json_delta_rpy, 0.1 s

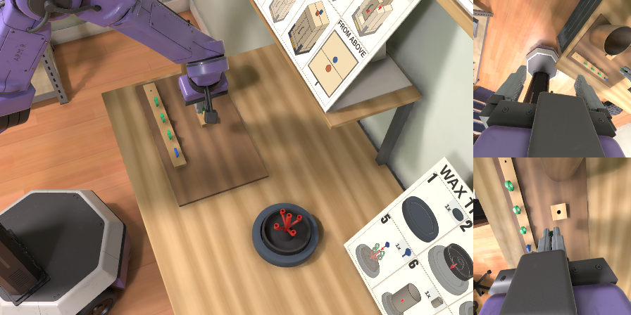R 433 -375 117, 10 24 -96, 92 -40 0, 7. L 462 -51 309, 0 0 -100, 0 -100 0, 94. Base. Camera -30 -946 1010, 39 39 -84, 71 -71 0

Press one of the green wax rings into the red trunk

{"right": {"position": {"x": -2.4, "y": -23.6, "z": 2.4}, "grip": 0.00}}
